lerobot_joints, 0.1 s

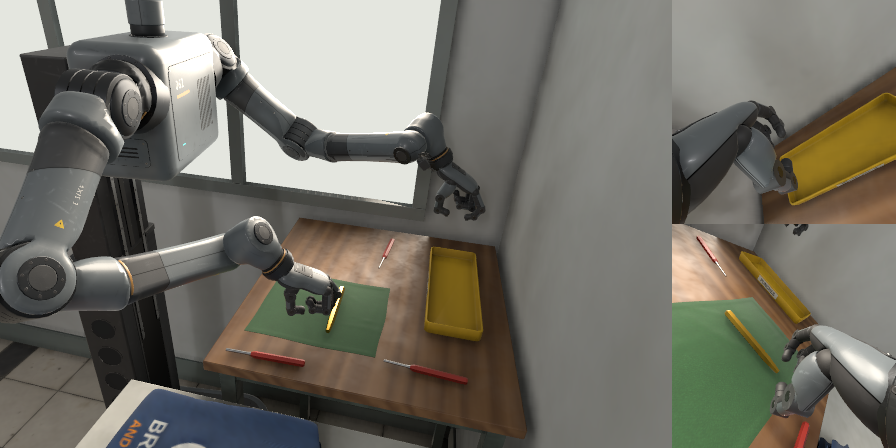R joints -2 60 -54 130 -10 -54 67, 402 -155 53, 8 0 -100, 97 21 8, 19, tips 17 22 107, 26 71 109, 6 44 74, -13 40 67. L joints 42 18 -30 78 16 -74 34, 708 104 174, 0 1 -100, -100 7 0, 19, tips 17 -22 108, 26 -71 109, 6 -44 75, -13 -40 67. Torso joints 810. Base. Camera 495 -880 651, -7 88 -47, 99 10 5
{"right_j1.pos": -2.1, "right_j2.pos": 59.8, "right_j3.pos": -54.2, "right_j4.pos": 129.6, "right_j5.pos": -9.9, "right_j6.pos": -54.4, "right_j7.pos": 67.1, "right_grip.pos": 20, "right_thumb_x.pos": 17.2, "right_thumb_y.pos": 21.9, "right_thumb_z.pos": 107.2, "right_index_x.pos": 26.2, "right_index_y.pos": 70.9, "right_index_z.pos": 108.8, "right_middle_x.pos": 5.6, "right_middle_y.pos": 43.6, "right_middle_z.pos": 74.4, "right_ring_x.pos": -13.1, "right_ring_y.pos": 40.3, "right_ring_z.pos": 66.8, "left_j1.pos": 42.1, "left_j2.pos": 17.6, "left_j3.pos": -30.1, "left_j4.pos": 78.2, "left_j5.pos": 16.3, "left_j6.pos": -73.8, "left_j7.pos": 33.8, "left_grip.pos": 20, "left_thumb_x.pos": 16.9, "left_thumb_y.pos": -21.7, "left_thumb_z.pos": 107.5, "left_index_x.pos": 26.2, "left_index_y.pos": -70.8, "left_index_z.pos": 108.9, "left_middle_x.pos": 5.6, "left_middle_y.pos": -43.9, "left_middle_z.pos": 74.7, "left_ring_x.pos": -13.1, "left_ring_y.pos": -40.4, "left_ring_z.pos": 66.5, "t1.pos": 810.2, "forward.pos": 0.0, "left.pos": 0.0, "turn_left.pos": 0.0}

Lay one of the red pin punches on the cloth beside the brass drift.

{"right_j1.pos": -2.3, "right_j2.pos": 68.0, "right_j3.pos": -53.4, "right_j4.pos": 131.1, "right_j5.pos": -4.3, "right_j6.pos": -44.9, "right_j7.pos": 62.2, "right_grip.pos": 20, "right_thumb_x.pos": 17.3, "right_thumb_y.pos": 21.8, "right_thumb_z.pos": 107.2, "right_index_x.pos": 26.1, "right_index_y.pos": 71.0, "right_index_z.pos": 108.7, "right_middle_x.pos": 5.6, "right_middle_y.pos": 43.6, "right_middle_z.pos": 74.5, "right_ring_x.pos": -13.1, "right_ring_y.pos": 40.4, "right_ring_z.pos": 66.9, "left_j1.pos": 42.1, "left_j2.pos": 17.6, "left_j3.pos": -30.1, "left_j4.pos": 78.1, "left_j5.pos": 16.3, "left_j6.pos": -73.8, "left_j7.pos": 33.8, "left_grip.pos": 21, "left_thumb_x.pos": 16.7, "left_thumb_y.pos": -21.7, "left_thumb_z.pos": 107.4, "left_index_x.pos": 26.0, "left_index_y.pos": -70.5, "left_index_z.pos": 109.1, "left_middle_x.pos": 5.6, "left_middle_y.pos": -44.1, "left_middle_z.pos": 74.6, "left_ring_x.pos": -13.1, "left_ring_y.pos": -40.4, "left_ring_z.pos": 67.0, "t1.pos": 810.2, "forward.pos": 0.0, "left.pos": 0.0, "turn_left.pos": 0.0}
